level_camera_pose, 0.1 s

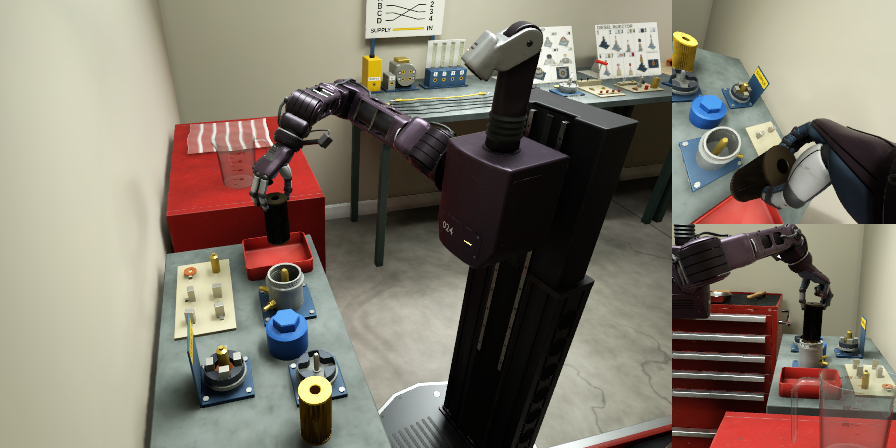R -130 485 877, 0 100 0, -75 0 -66, 45, tips 13 9 104, 20 67 106, 5 67 106, -8 34 50, -18 34 46. Base. Camera 703, 0 53 85, 100 0 0
R467621469500600500425500434045t500500500i500500500m500500500r500500500l500500500 B500500500

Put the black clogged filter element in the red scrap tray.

R465626482500600500425500434030t500507500i500497500m500497500r500501499l500500499
